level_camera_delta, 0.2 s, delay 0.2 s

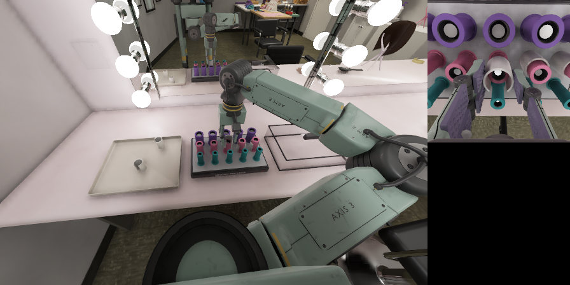R 59 414 384, 0 100 0, 99 0 11, 36. Base. Head -6 49. Camera 535, 0 75 66, 100 0 0

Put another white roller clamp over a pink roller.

R500534500500501500496 B500500500
